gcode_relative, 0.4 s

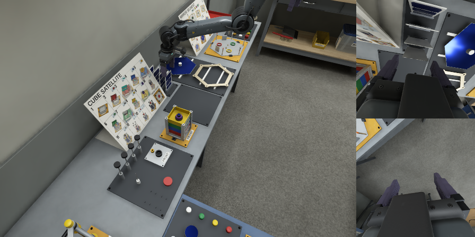R 170 -440 278, 0 0 -100, 0 -100 0, 94. L 387 532 142, 0 0 -100, 35 -94 0, 86. Base. Camera -346 1177 862, 46 -46 -76, -70 -71 0

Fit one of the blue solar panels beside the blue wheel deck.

T2 G91 G1 X0.4 Y1.1 Z-5.0
